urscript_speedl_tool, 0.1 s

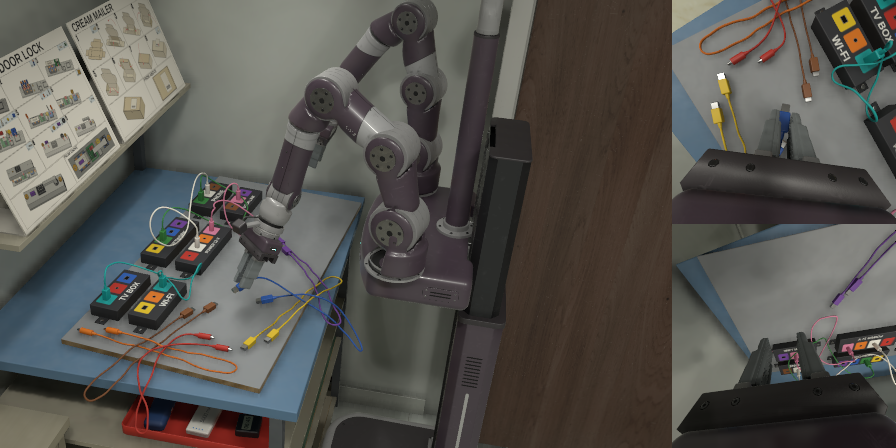R -8 866 1806, -24 97 7, -27 0 -96, 36. L -154 973 1375, -37 89 -25, -56 0 83, 15. Base. Camera 1074, 3 51 86, 100 -6 0

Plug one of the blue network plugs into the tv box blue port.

speedl(in_tool([0.000, 0.000, 0.000, 0.00, 0.00, 0.00]), a=5) # right
rq_move(156) # right
speedl(in_tool([0.003, 0.003, -0.005, 0.29, -0.41, -0.54]), a=5) # left
rq_move(228) # left
set_base([0.000, 0.000, 0.00])
